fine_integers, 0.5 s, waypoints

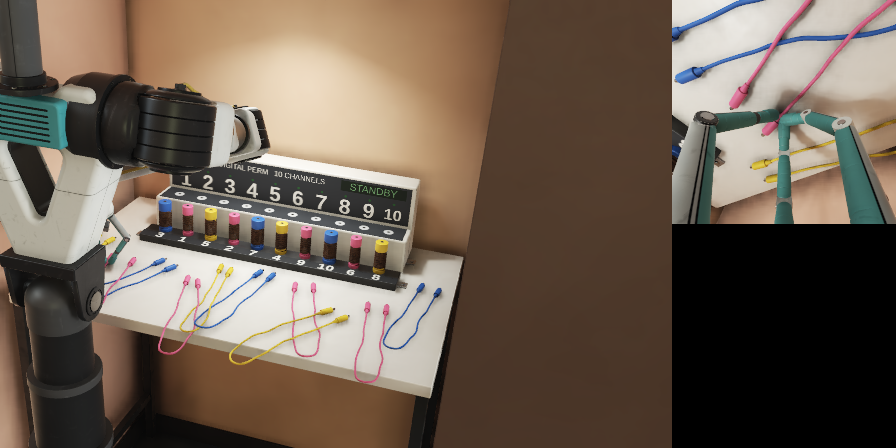R 465 198 8, 26 4 -97, -30 95 -4, 0, tips 0 -13 196, 0 0 196, -3 2 196. Base. Camera -886 -646 864, 88 19 -43, 25 -97 8
46462,19768,842,-4378,28443,46,0,0,-1321,19598,-27,4,19567,-308,216,19644,0,0,0

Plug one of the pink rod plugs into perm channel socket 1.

46400,19648,3981,-4340,28490,66,1675,0,234,19179,-1739,-1023,18618,1912,-1123,18551,1,-11,0
